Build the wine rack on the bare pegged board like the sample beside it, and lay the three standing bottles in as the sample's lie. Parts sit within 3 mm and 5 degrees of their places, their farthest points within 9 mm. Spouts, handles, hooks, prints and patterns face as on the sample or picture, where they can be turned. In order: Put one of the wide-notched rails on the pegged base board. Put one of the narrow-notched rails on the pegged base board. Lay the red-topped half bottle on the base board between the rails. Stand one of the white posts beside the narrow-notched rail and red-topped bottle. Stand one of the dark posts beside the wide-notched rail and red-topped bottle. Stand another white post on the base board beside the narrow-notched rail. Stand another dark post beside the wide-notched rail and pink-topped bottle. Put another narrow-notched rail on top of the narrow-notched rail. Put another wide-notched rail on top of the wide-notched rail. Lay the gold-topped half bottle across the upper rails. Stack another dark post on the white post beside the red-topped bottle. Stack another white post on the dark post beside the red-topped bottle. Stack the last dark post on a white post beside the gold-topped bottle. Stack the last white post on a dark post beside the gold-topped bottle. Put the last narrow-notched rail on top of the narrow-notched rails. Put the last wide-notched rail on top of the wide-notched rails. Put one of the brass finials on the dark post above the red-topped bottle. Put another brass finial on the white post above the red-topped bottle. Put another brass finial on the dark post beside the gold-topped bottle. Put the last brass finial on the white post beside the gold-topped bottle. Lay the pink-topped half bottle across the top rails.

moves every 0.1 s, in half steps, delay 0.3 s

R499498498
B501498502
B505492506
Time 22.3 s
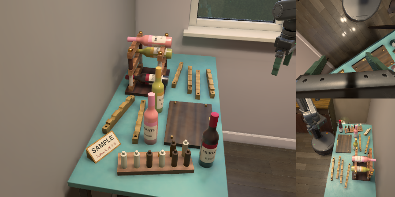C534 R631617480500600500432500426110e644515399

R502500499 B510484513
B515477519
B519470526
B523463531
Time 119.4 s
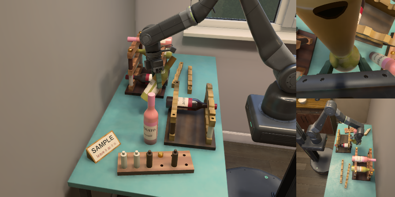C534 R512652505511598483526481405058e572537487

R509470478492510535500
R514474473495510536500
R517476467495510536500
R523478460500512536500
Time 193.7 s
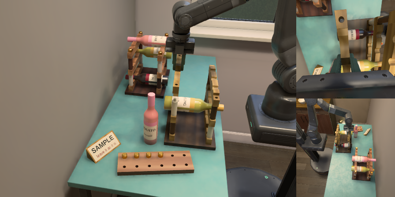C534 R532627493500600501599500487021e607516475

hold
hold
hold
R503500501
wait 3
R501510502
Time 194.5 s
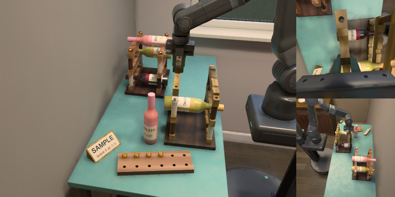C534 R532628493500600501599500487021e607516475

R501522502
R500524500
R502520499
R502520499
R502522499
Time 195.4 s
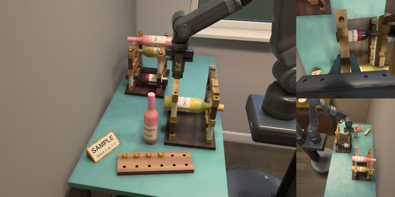C534 R532635493500600500599500487022e602518475

R503506501
R503498501
R503496501
hold
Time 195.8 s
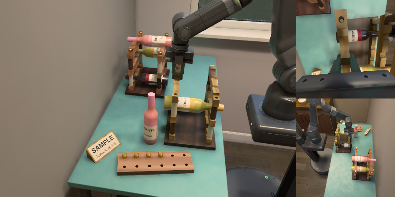C534 R532636493500600500599500487021e601518476

hold
R502498499500500500515
hold
hold
hold
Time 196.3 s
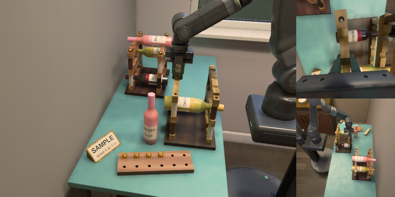C534 R532636493500600501599500487021e602518475

R503484501
R501462502
R499446494501502502500
R498442481500506500500
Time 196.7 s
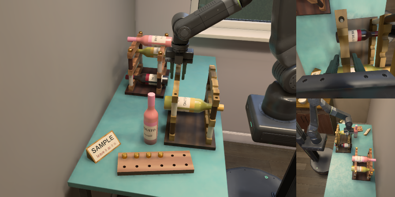C534 R532636493500600501599500487036e602518475

R491454458500514500500
R481478429500524500500
R477494407500532500500
R472500398500534500500
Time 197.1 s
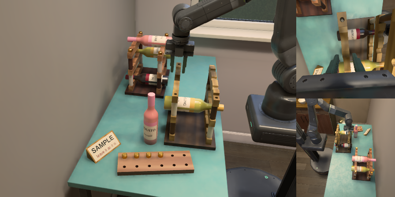C534 R532626491500600501599500485036e607516475

R473498395500536500500
R473500395498536501500
R473498395498536501500
R472498396498536501500
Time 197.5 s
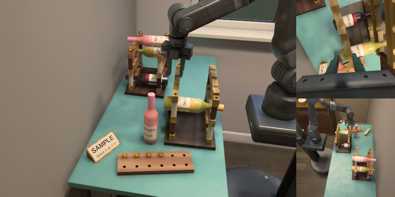C534 R527623473500600501593501464036e606517469

R472502396498536501500
R474508397498536501500
R477526407498532501500
R481554425498526501500
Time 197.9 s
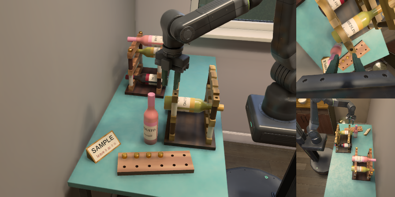C534 R521623450500600501580501440036e601520461

R487582451498518501500
R495598476498510501500
R500604496
R503606501
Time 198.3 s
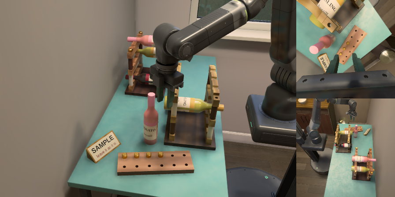C534 R515630430500600501564501423036e593525451

R504606503
R503604501
R502590504
R502568504
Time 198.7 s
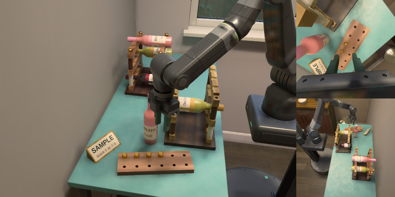C534 R514652427500600501561500420036e583533444

R503540501
R503516501
hold
hold
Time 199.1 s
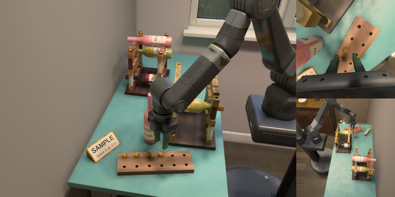C534 R514672427500600500561500421036e574543439

hold
R503518501
R503540501
R502550499
R501540502500500500500
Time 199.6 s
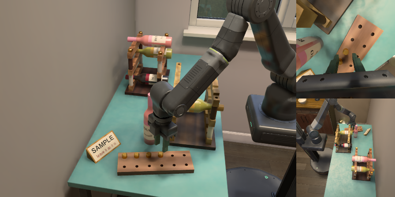C534 R515674427500600500561500421036e573544439

R501522502
hold
R503498501
R503498501500500500464
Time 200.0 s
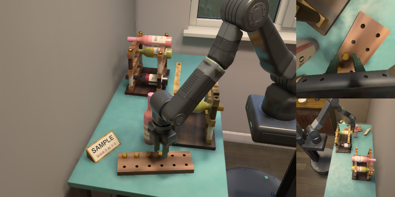C534 R514683427500600500561500421036e568549436

hold
hold
hold
hold
hold
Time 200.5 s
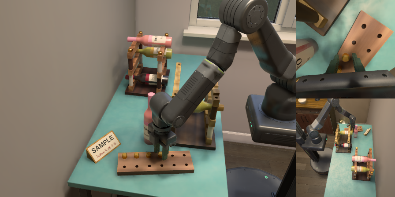C534 R515684427500600501561500421036e568550436

R501494502
R501478502
R503456501
R503430501
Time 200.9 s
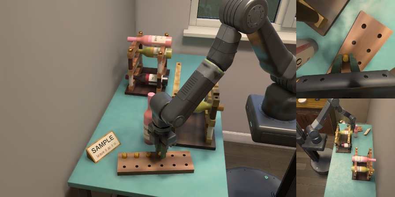C534 R515684427500600501561500421020e568550436

R503410501
R503396501
R501392502
R501390502
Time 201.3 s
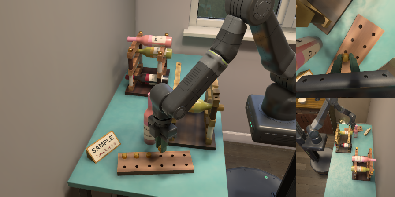C534 R514673427500600500561500421020e572545438

R503390501
R504390503
R505390506500498500500
R514396520500494500500
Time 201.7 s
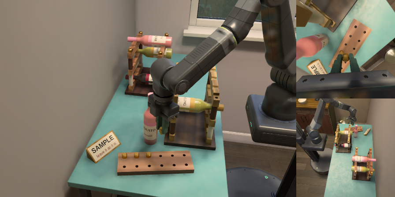C534 R514650427500600500561500421020e583534444

R526404536500492500500
R541424558500486500500
R552448575500480500500
R559470585500478500500
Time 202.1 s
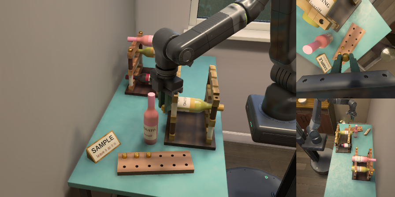C534 R516627429500600500563500422020e593525450

R563482589500476500500
R564488591502476499500
R563490589502476499500
R563490589502476499500
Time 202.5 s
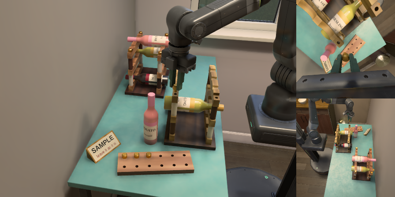C534 R527618445500600500573500432020e607517460

R563490589500476500500
R563490589500476500500
R563490589502476499500
R563490589502476499500
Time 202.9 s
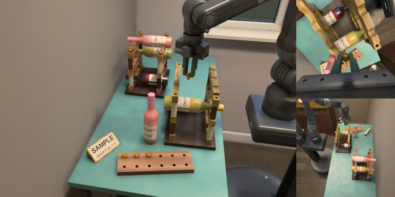C534 R541615465500600500585500447020e620513469

R563490589502476499500
R563488589502476499500
R562488590502476499500
R561490588502478499500
